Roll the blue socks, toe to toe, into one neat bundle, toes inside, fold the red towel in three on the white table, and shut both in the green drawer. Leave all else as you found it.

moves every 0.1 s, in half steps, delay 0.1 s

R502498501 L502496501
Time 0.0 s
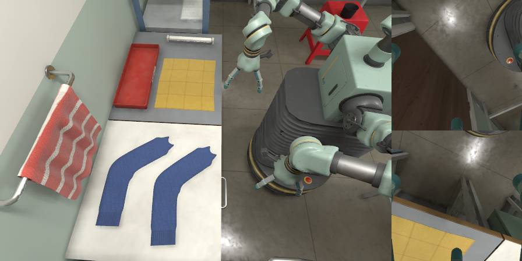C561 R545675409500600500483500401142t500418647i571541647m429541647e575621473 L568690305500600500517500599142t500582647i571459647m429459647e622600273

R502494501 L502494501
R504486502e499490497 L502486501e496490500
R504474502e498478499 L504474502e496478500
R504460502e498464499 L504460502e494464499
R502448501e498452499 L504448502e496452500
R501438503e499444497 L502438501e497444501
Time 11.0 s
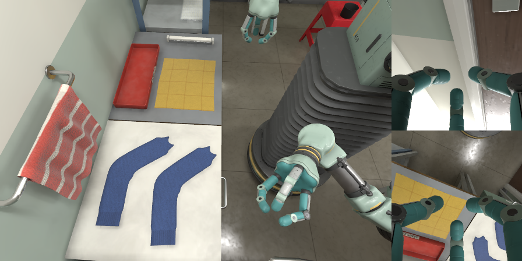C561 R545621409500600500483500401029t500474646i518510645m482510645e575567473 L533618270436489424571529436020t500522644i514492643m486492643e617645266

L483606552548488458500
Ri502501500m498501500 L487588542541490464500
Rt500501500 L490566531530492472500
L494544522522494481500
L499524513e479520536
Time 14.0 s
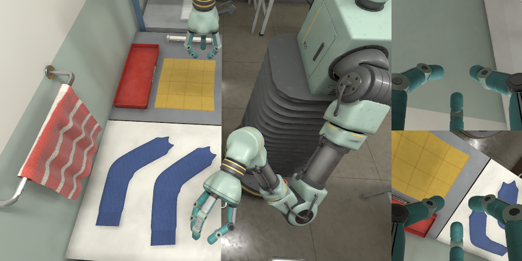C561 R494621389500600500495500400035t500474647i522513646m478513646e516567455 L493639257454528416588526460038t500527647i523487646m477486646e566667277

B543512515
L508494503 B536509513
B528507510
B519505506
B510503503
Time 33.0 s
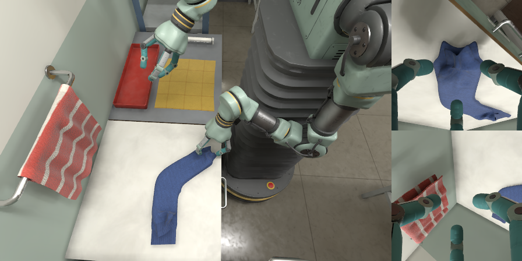C561 R462617366442574466576534445047t500469647i527516647m473516647e491540447 L506683333472594480588517457066t500541646i536479646m464479646e586652325

L501498498
hold
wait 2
Le490498486
L502498501e479496457
Le468494430
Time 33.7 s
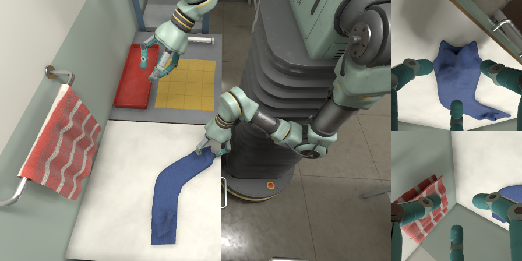C561 R462617366442574466576534445047t500469647i527516647m473516647e491540447 L506683333472594480588517457066t500541646i536479646m464479646e585652323

Le457490413
R503498499 Le452484410
Le446478408
Le442474410
Le436470413
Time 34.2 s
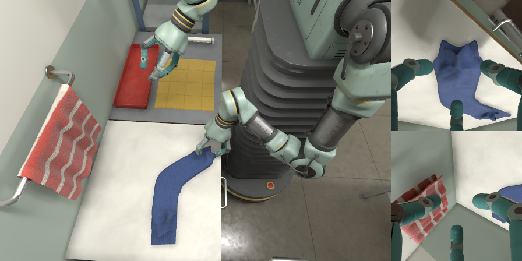C561 R462617366442574466576534445047t500469647i527516647m473516647e491540447 L505683333471594480588518457066t500541646i536479646m464479646e576649305

Le431466417
L502500501t500496500i496502500m503502500e429462423
L499510497t500495500m504502500e446466441
L498522496i496502500e464474461
L496538492501500498500t500495500i496502500m504502500
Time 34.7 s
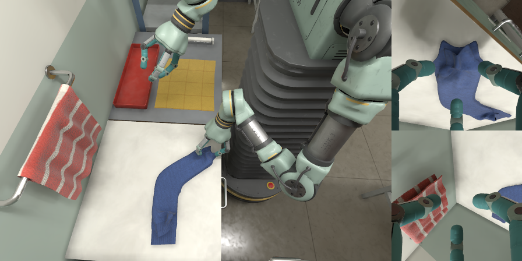C561 R462617366442574466576534445047t500469647i527516647m473516647e491540447 L505685333472594480588517457059t500537646i533481647m467481646e565643291

L493548493t500495500i496502500m504502500
L493542493t500495500i496502500m504502500
L492528494t500495500i496502500m504502500
L493512496500500500500t500495500i496502500m504502500
L493504496t500496500i496502500m504502500
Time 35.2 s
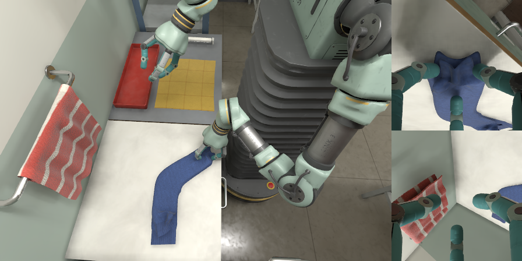C561 R462617366442574466576534445047t500469647i527516647m473516647e491540447 L503692331472594480589517457045t500529646i527484646m473484646e564641288

L495504497t500496500i497503500m504502500
L493504496t500496500i497503500m503502500
L493504496t500497501i497502501m503503501
L494502494t500497501i498502501m503502500
L494502494t500497501i498502501m504503500
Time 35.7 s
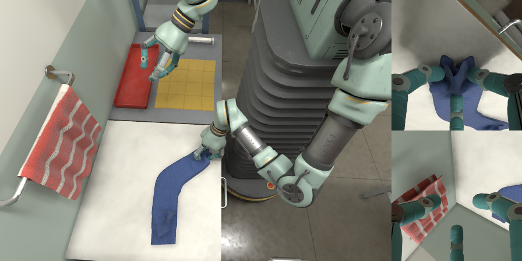C561 R462617366442574466576534445047t500469647i527516647m473516647e491540447 L502693330472594480589517457032t500522646i520487646m477487647e563641288

L496504495t500497501i497502501m505503500
L496504495t500497501i497502501
L496504495t500497501i497502501m504502500
L494504494t500497501i497503501m505503500
L494504494t500497501i497503501m505503500
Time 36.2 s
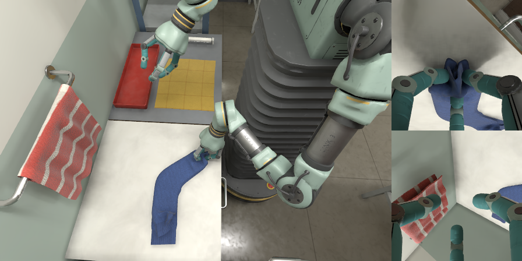C561 R462617366442574466576534445047t500469647i527516647m473516647e491540447 L501693329472594480589517457020t500515646i515490646m482490647e562640287

L494504494t500497501i497503501m505503500
L494504494t500496500i497503500m506503499
L494504494t500496500i496503500m506503499
L494504494t500496500i496504500m506504499
L494506494t500501500i500501500m506504499
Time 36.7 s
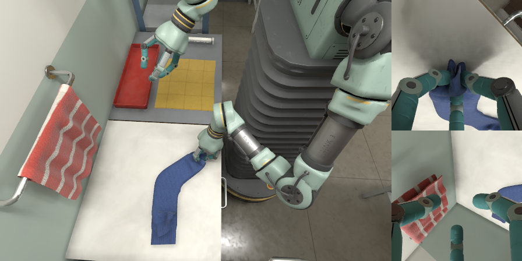C561 R462617366442574466576534445047t500469647i527516647m473516647e491540447 L499693328472594480589517457011t500510647i511492647m486492648e561639286

L496506495t500494497i492506495m510506494
L496502495501500498500t500482490i478514484m525514483
L494494494502500497500t500472482i467521472m535520470
L490468490508500488500t500471480i465522468m535520468
L480444487513500480500e456476480
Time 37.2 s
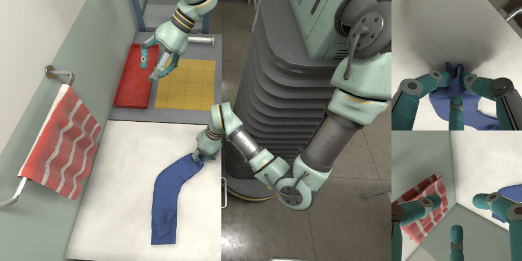C561 R462617366442574466576534445047t500469647i527516647m473516647e491540447 L498692327474595481589516457005t500509646i509492646m491494646e560639285

L469426479522500467500e426454462
L455424470530500455500
L445432460538500444500
L438448456545500437500
L437470457547498438500
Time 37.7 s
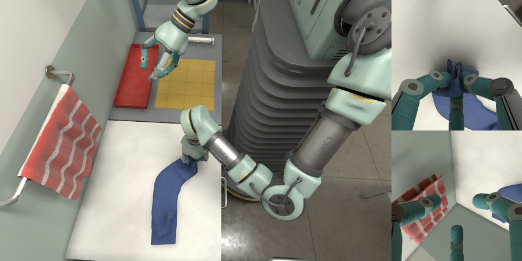C561 R462617366442574466576534445047t500469647i527516647m473516647e491540447 L490680321505600501591496458005t500509646i508492646m491494646e543627278

L442490461545498441500
L445510463538498451500
L445530463529500464500
L449544465518500476500
L460550470
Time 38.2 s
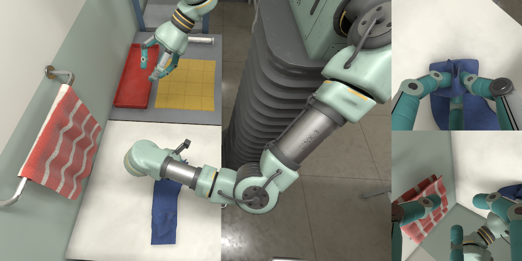C561 R462617366442574466576534445047t500469647i527516647m473516647e491540447 L478682313536589526587478455004t500509646i508492646m491495645e526621284

L471546478
L484536484
L491524492
hold
hold
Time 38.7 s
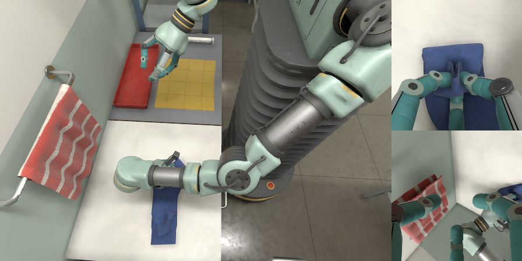C561 R462617366442574466576534445047t500469647i527516647m473516647e491540447 L474690310539588527586476455004t500509646i508492646m491495645e520620292

hold
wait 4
L502496501i467522469m533519470
L498496499t500480486i475518478m525515479
L493494496t500503497i498505494m503502495
L490492493t500524501i519492501m481489501
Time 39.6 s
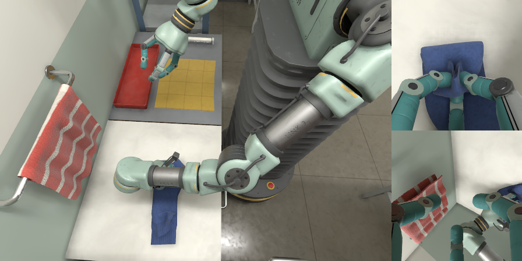C561 R462617366442574466576534445047t500469647i527516647m473516647e491540447 L473690309539588527586476455005t500511646i509493645m491495645e519620292

L488482492t500527501i524488501m476486502
L490472493t500527501i526486502m474484502
L497458498497500505500t500511500i513493501m487492501e506496487
L507450504492500512500t500502500i504498500m496498500e527508470
L520456513485500522500t500497500m501501500
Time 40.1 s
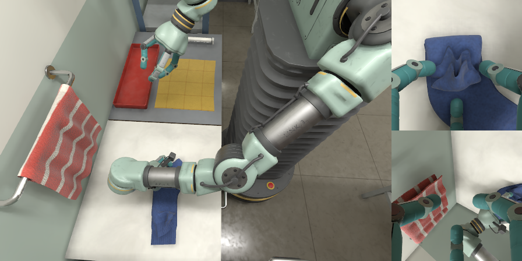C561 R462617366442574466576534445047t500469647i527516647m473516647e491540447 L471685308537589526587477456062t500539647i534481646m466480646e519619290

L534466521479500531500
L543478529473500537500
L553486536467500545500i499500500
L557490544462500552500
L562492547460500560500e594546486
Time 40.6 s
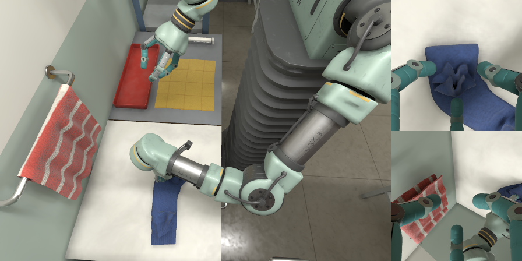C561 R462617365442574466576534445047t500469647i527516647m473516647e491540447 L478681312511599506591492459059t500537646i532481646m467481646e536625280

L565494551457502563500
L560492548461502558500
L549492538469500546500
L531492526479500531500
hold
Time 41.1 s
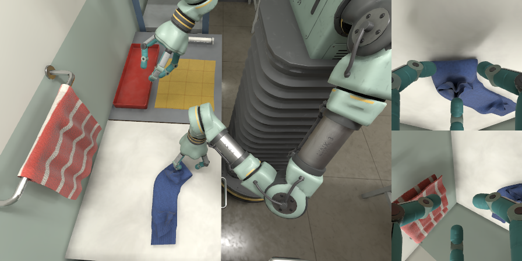C561 R462617366442574466576534445047t500469647i527516647m473516647e491540447 L488681320475595482589515457058t500537646i532481646m467481646e552634281

L506498506496500507500
hold
hold
hold
hold
L501508498500498500500t500495500i496502500m504502500
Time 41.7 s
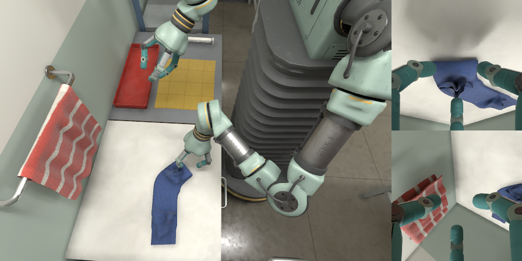C561 R462617366442574466576534445047t500469647i527516647m473516647e491540447 L488681320472594480589517457058t500537646i532481646m467481646e553634282

L496522495500496500500
L490542490500492500500t500495500i496502500m504502500
L486554488500492500500t500495500i496503500m504502500
L486554488500492500500t500495500i496503500m504502500
L490544490499492502500t500495500m504502500
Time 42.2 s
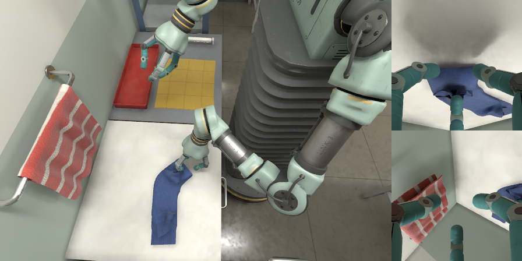C561 R462617366442574466576534445047t500469647i527516647m473516647e491540447 L486689318474594479591516461045t500529646i527485646m473484646e553635283

L492526494t500495500i496502500m504502500
L495512497t500495500i496502500m504502500
L495502497t500496500i496502500m504502500
Lt500496500i497502500m504502500
L495500497t500496500i497502500m504502500
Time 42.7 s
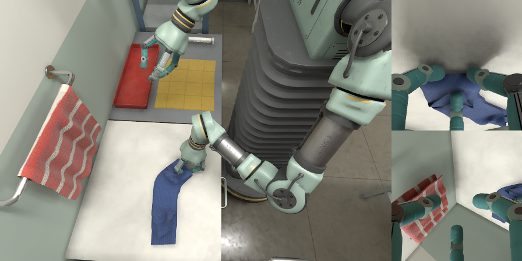C561 R462617366442574466576534445047t500469647i527516647m473516647e491540447 L485693317474594478591517463031t500522646i521488646m479488646e553635283

L495500497500500500500t500496500i497502500m504502500
L496500495t500496500i497502500m504502500
L496498495t500496500i497502500m504502500
L498498496t500496501i497502501m504502501
L497498498t500496501i497502501m504503500
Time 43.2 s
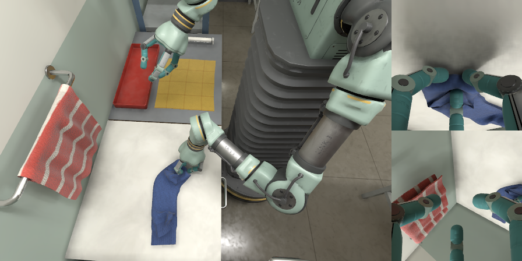C561 R462617366442574466576534445047t500469647i527516647m473516647e491540447 L484693316474594478591517463020t500516646i517490646m484490647e552635283

L497500498t500496501i497502501m504503500
L497500498t500495500i496503500m505504499
L495500497t500494500i495503500m505503500
L496502495t500494500i495503500m505503500
Lt500494499i495503499m506504499
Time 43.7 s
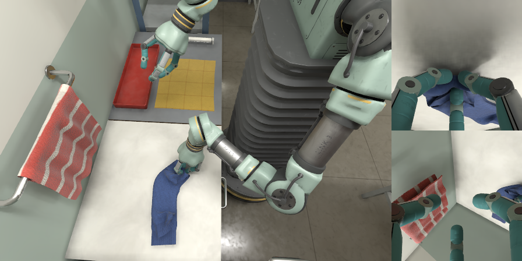C561 R462617366442574466576534445047t500469647i527516647m473516647e491540447 L483693315474594478591517463009t500509648i512493647m487492648e552635283

L500502500t500493499i495503499m507504498
L507498512t500493499i495503499m503502498
L516496530t500498499i495503499
L530490559i494503499
L539482577503498499500i494503499m503503498
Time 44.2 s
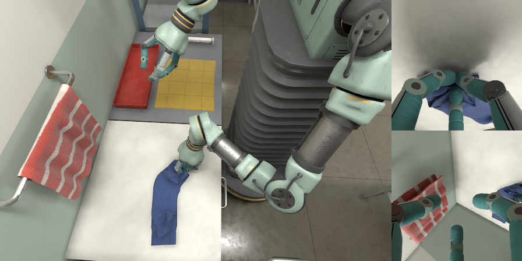C561 R462617365442574466576534445047t500469647i527516647m473516647e491540447 L483693317474594478591517463005t500506648i508496647m487491648e552635284

L538466572507492493500
L525452548515484486500i494503499
L503438509526472476500i493503499
L484436477536462469500t500487493i484509489m517509490
L472440452544454464500t500476485i472516475m530517478
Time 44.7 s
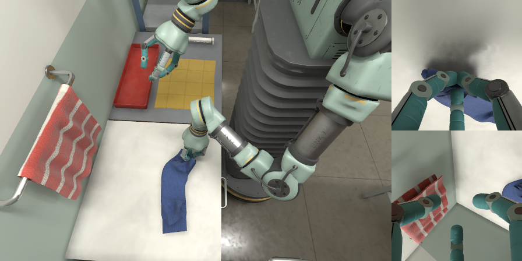C561 R462617366442574466576534445047t500469647i527516647m473516647e491540447 L488684327486598487597511477002t500507647i505497649m487493648e551639291

L469448443550450462500t500469477i464521462m538521466
L469464438555448465500
L471478439560446468500
L473496440561446474500
L471510439558450479500
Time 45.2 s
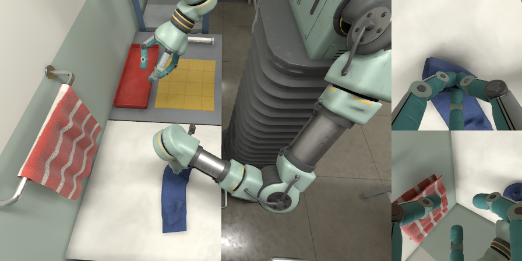C561 R462617365442574466576534445047t500469647i527516647m473516647e491540447 L482678315509597524598488513000t500505646i505497648m489493647e545631282

L469528438544462484500
L471540439530474491500
L476546450e472504524
L483544462
L490536476
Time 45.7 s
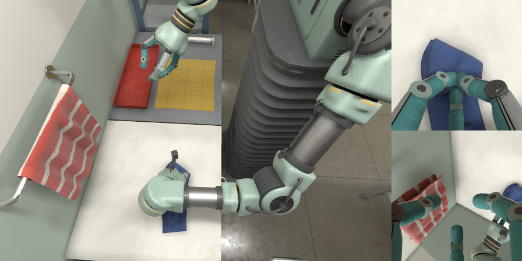C561 R462617365442574466576534445047t500469647i527516647m473516647e491540447 L476685304509588547593476527000t500505646i505497648m489493647e542631283

L494526484
hold
hold
hold
hold
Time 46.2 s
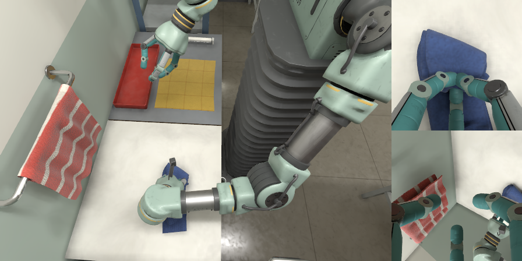C561 R462617366442574466576534445047t500469647i527516647m473516647e491540447 L475689302509588546593477527000t500505646i505497648m489493647e540631285

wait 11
L502498501t500476482i469518469m531519473
L501496498t500500495i492505489m510506491
L501496496t500526501i523487499m482490500
L501492496t500538501i532481500m471483501
L502484494t500539501i538477501m467480501
L501472496t500525499i525484500m480489500
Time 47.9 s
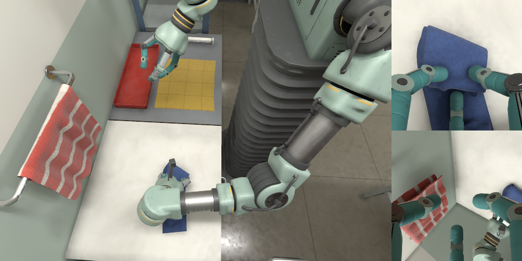C561 R462617366442574466576534445047t500469647i527516647m473516647e491540447 L475688301509588546593477527058t500539647i531482647m469482647e540630284

L503458499494502501500t500508499i510494499m487493499
L505452511488506504500i500499500m492496500
L509454530473514511500t500497500m498499500
L515464553457522517500t500498501m502501501e514514507
L519474571442528521500m504502501e513522523
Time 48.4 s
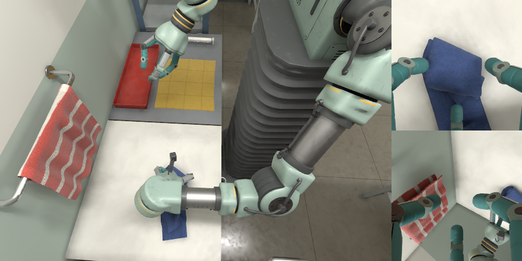C561 R462617365442574466576534445047t500469647i527516647m473516647e491540447 L476681303507594534596484524079t500546646i540476646m457475646e542630281

L522482585433532524500i500501500e505528539
L523488588432534526500e498530549
L520490584433532527500
L516492569445526523500
L511492551460520516500
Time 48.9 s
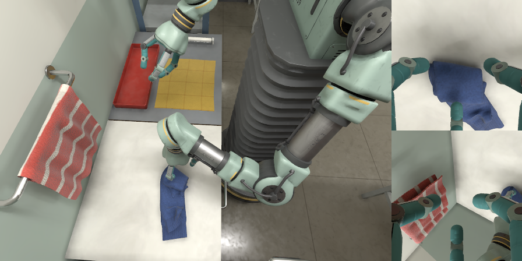C561 R462617366442574466576534445047t500469647i527516647m473516647e491540447 L479679318493599489600508504076t500546647i540477646m460477647e543635290

L507494529476512510500
L504496515
hold
hold
hold
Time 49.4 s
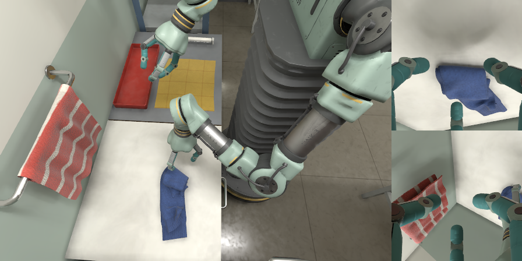C561 R462617366442574466576534445047t500469647i527516647m473516647e491540447 L480679322487597479599512497076t500546647i540477646m460477647e543637293

L498514489500502500500t500495500i496502501m504502500
L493534478497506501500i496502501m504503500
L487560462496510502500t500495500i496502500m504503500
L483574457495514504500t500494500i495503500m505503500
L484564460495512504500t500494500i495503500m505503500
L489542471494508506500t500494500i495503500m505503500
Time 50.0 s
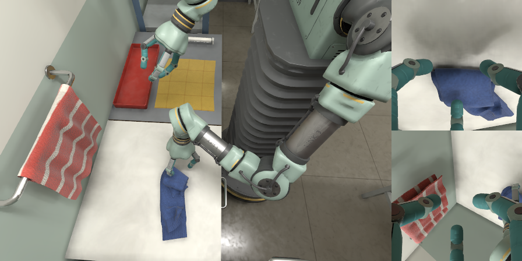C561 R462617366442574466576534445047t500469647i527516647m473516647e491540447 L477689316486597478599513492063t500539647i535480647m465480647e545636290

L494518484494504506500t500494500i495503500m505503500
L497506493491502506500t500494500i495503500m505503500
L499502494491500506500t500494500i495502500m505503500
L497502493491500506500t500494500i496503500m505503500
L497502493491500506500t500494500i496503500m505503500
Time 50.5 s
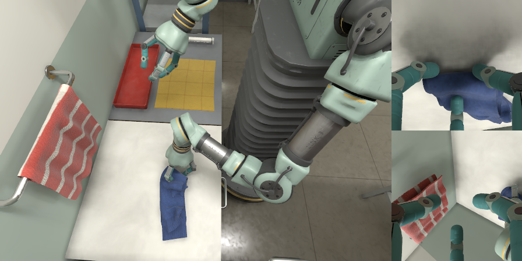C561 R462617366442574466576534445047t500469647i527516647m473516647e491540447 L475692313482595474598516488047t500530647i528484647m472484647e545636289

L498502496490500508500t500495500i496503500m505503500
L499502497487500508500t500495500i496502500m505502500
L499502497486500510500t500495500i496502500m505503500
L499502497485500512500t500495500m505503499
L499502497485500512500t500495500i497502500m505503499
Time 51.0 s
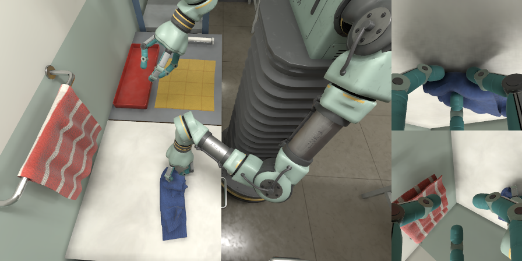C561 R462617366442574466576534445047t500469647i527516647m473516647e491540447 L474692311476591466597520487031t500521646i521487646m479488647e546637291

L499502497485500512500t500496500i497502500m505503499
L499502497485500512500t500496500i497502501m505503500
L499502497487498508500t500496500i497502501
L499502497490498508500t500496500i497502500m505503499
L501502496492498504500t500495500i497503500m506504499
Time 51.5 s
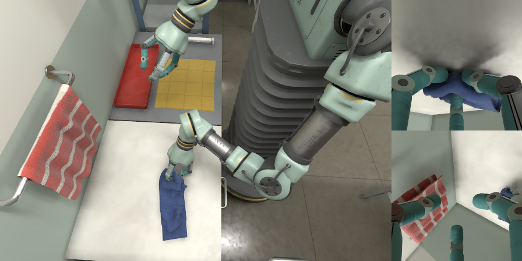C561 R462617366442574466576534445047t500469647i527516647m473516647e491540447 L473692310470585458595526484021t500515646i517490646m482489648e547638292

L499502494495500504500t500495500i497503500m506504499
L501504496496500502500t500495500i497503500m506504499
L499504494496500502500t500495500i496503501m503502499
L501504496496500502500t500500499i496503500
L501504496t500501499i496503500
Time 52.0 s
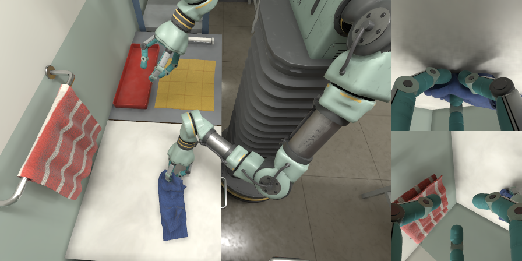C561 R462617366442574466576534445047t500469647i527516647m473516647e491540447 L473693309468583455595528483015t500510647i513492647m483489649e547638292

L501502496499498502500i495504500m503503498
L502496494501496498500
L503478485509490494500i495504500
L503456478521482487500i494504499
L502438465535474480500i493504498e485484483
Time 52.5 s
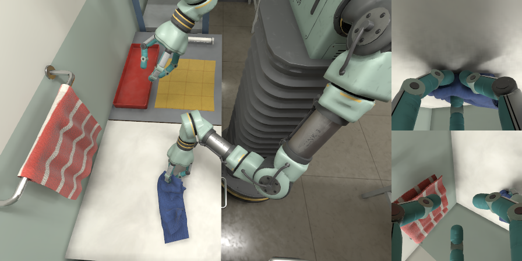C561 R462617366442574466576534445047t500469647i527516647m473516647e491540447 L473692308470584455595527486014t500513647i510494648m482490648e547638292

L502432458547466476500i492504498e477478477
L503438449557462473500i493504499
L503450446564458473500i493504499
L502464443569456477500t500493497i489506493m512506494
L503476442571454481500t500481490i476514480m527514484
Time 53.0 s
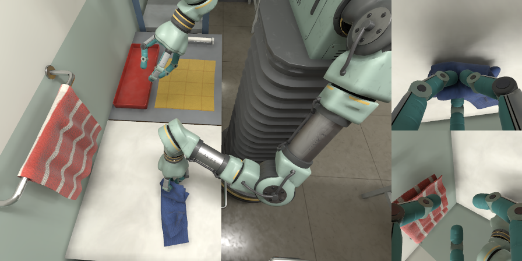C561 R462617366442574466576534445047t500469647i527516647m473516647e491540447 L473681299493598483598510517011t500513647i506497649m482491648e543633285

L506490441571454485500t500472482i466519465m538520471
L506500441570456489500t500471480i463521462m538521468
L507514437558462493500m537520469e501486481
L508524435544472496500
L509530441526484498500
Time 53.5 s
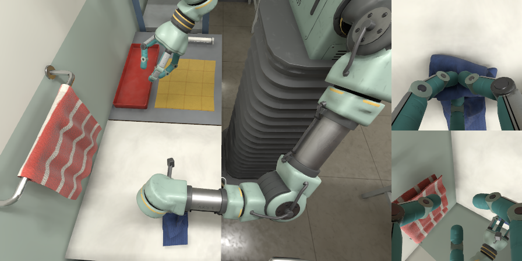C561 R462617365442574466576534445047t500469647i527516647m473516647e491540447 L474681287501596529588486544006t500511646i505498648m485493646e544628278

L508532452
L507526468
L503518481
L504508491
hold
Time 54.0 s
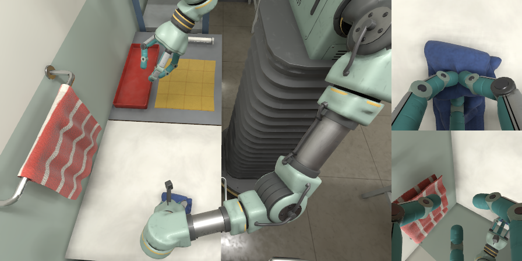C561 R462617366442574466576534445047t500469647i527516647m473516647e491540447 L475687279500593537586481547006t500511646i505498648m486493646e543627278

hold
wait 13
L503498499t500473481i465519464m535519471
L502496497t500488491i480511481m522512485
L502496494t500516500i511493497m495496498
L501492491t500529501i530481499m476485500
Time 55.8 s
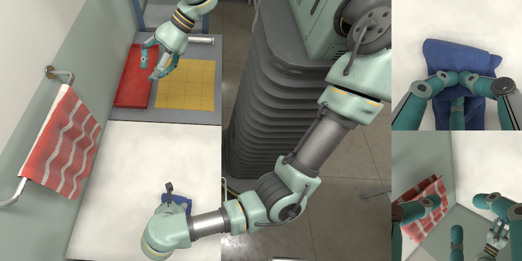C561 R462617366442574466576534445047t500469647i527516647m473516647e491540447 L475687278500593537586481547006t500511645i507499647m486493646e543627277

L502482489t500532502i536474501m472483501
L501470491t500527500i532478500m474485500
L503458499494502501500t500512500i514491500m489494500
L501450513489504502500t500504500i503499500m498499500
L504454534476512503500
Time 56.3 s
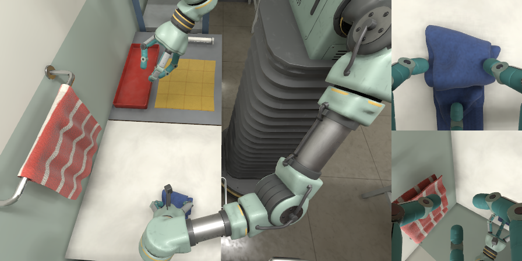C561 R462617365442574466576534445047t500469647i527516647m473516647e491540447 L475683277500594535586482547080t500547646i542475646m458476646e544625275

L503464555462518506500t500499500i498502500e509514511
L505478578448526506500e505526528
L505486593438530509500e498532542
L504492597437532508500e488532550
L503494592440530510500
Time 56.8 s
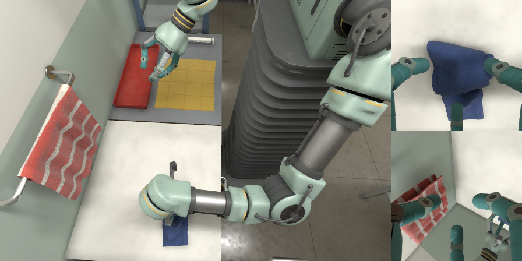C561 R462617366442574466576534445047t500469647i527516647m473516647e491540447 L475678288499600505593499536077t500546646i540477646m460477646e546630279

L503494574451524508500
L503494555464518507500
L502494533
hold
L501496506497502501500
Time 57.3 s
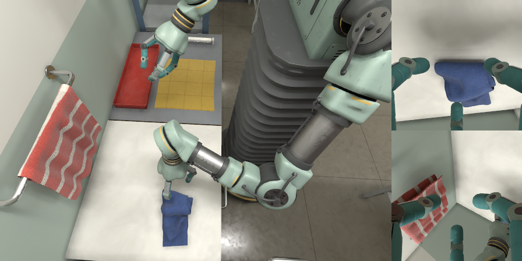C561 R462617366442574466576534445047t500469647i527516647m473516647e491540447 L475678300493597477597512521077t500546646i540477646m460477646e543633286

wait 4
L503496502
hold
L503496502
hold
hold
L502516494494500501500t500495500i496502500m504502500
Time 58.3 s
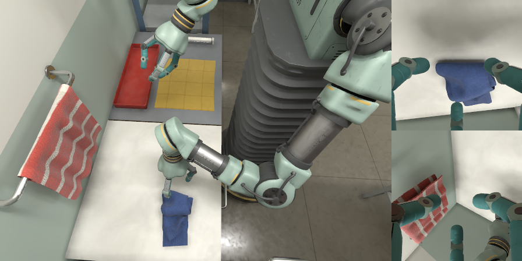C561 R462617366442574466576534445047t500469647i527516647m473516647e491540447 L475678300493597477597512521077t500546646i540477646m460477646e543633286

L503538485491498503500
L503566471485498504500t500495500i496502500m504502500
L503578463481498507500t500495500i496502500m504502500
L502568465481498507500t500495500i496502500m504502500
L500544476481500507500t500495500i496502500m504502500
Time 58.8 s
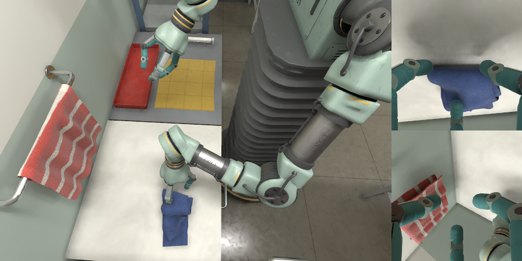C561 R462617366442574466576534445047t500469647i527516647m473516647e491540447 L475689294491594468596516521064t500539647i535480646m465480646e546635287

L500520486484500506500t500495500i496502500m504502500
L502506494487500505500t500495500i496502500m504502500
L503502495488500504500t500495500i496503500m504502500
L502502494488500504500t500495500m504502500
L501502496488500504500t500496500i497503500m504503500
